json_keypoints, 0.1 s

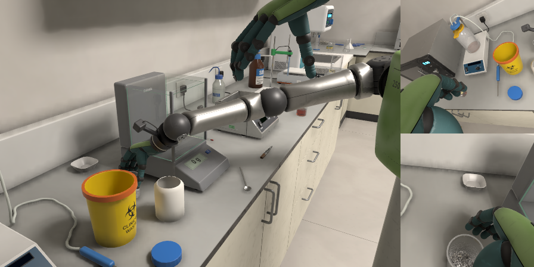R 823 -85 968, 36 27 -89, 61 -79 0, 80, tips 15 -1 124, 21 94 125, 4 94 125, -12 95 122, -28 96 107. L 500 234 1346, 0 0 -100, -100 0 0, 96, tips 15 12 123, 21 -106 124, 4 -106 125, -13 -107 122, -28 -104 102. Camera 623 745 1448, -1 -92 -38, -100 1 0
{"right": {"points": [779.7, -117.7, 1075.1, 792.1, -45.5, 967.8, 853.2, -124.4, 968.1], "thumb": [14.9, -0.7, 124.5], "index": [21.0, 94.0, 125.5], "middle": [4.1, 94.1, 125.3], "ring": [-12.4, 95.0, 121.6], "little": [-28.0, 96.3, 106.5]}, "left": {"points": [499.6, 234.2, 1465.7, 441.6, 234.1, 1345.7, 557.6, 234.2, 1345.7], "thumb": [15.0, 11.9, 123.1], "index": [21.1, -105.6, 124.2], "middle": [4.0, -106.2, 125.3], "ring": [-12.6, -106.9, 121.5], "little": [-28.2, -104.3, 102.2]}}

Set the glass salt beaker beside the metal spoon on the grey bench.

{"right": {"points": [779.6, -117.5, 1072.3, 792.1, -45.4, 964.9, 853.0, -124.3, 965.3], "thumb": [15.0, -1.0, 124.4], "index": [21.0, 93.4, 125.3], "middle": [4.1, 93.9, 125.3], "ring": [-12.4, 94.8, 121.6], "little": [-28.0, 96.2, 106.6]}}
